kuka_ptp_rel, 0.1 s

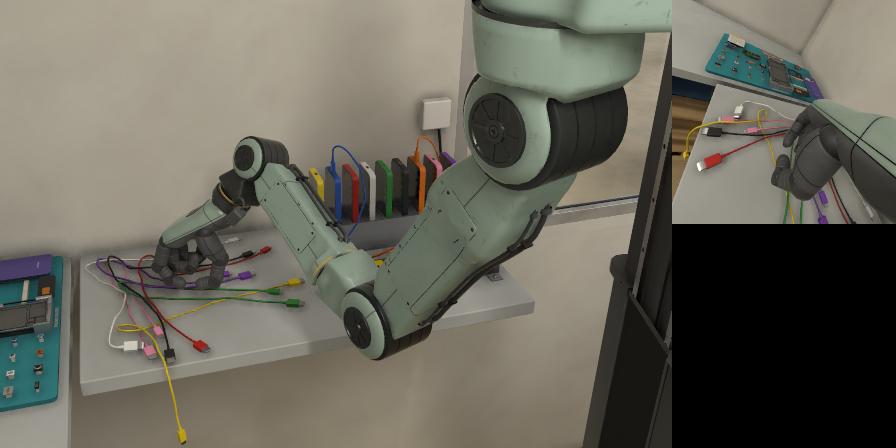R joints 57 27 88 28 -90 -35, 507 -440 900, 2 10 -99, 97 -23 -1, 6, tips 22 38 128, 24 74 131, 8 52 89, -13 48 80. Torso joints 645. Camera 285 672 1612, -2 -88 -47, -100 2 -1

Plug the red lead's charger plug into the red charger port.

PTP_REL {A1 -0.10, A2 0.90, A3 -1.37, A4 2.44, A5 -3.10, A6 -5.79}
GRIP(5.9)
